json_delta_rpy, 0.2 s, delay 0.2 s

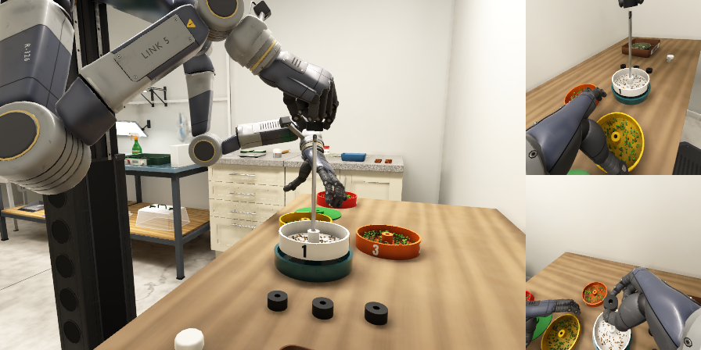R 471 -1 267, 0 59 -81, 100 1 0, 15, tips 15 26 124, 15 67 125, 7 45 65, -10 43 57, -21 41 52. L 405 178 81, -27 -39 -88, -82 57 0, 96, tips 15 36 106, 21 -130 107, 4 -130 108, -13 -131 104, -31 -125 83. Base. Camera 605 -563 268, -38 91 -16, 92 38 -1

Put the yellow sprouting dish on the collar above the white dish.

{"right": {"position": {"x": 0.0, "y": -0.3, "z": -5.0}, "grip": 0.00}}
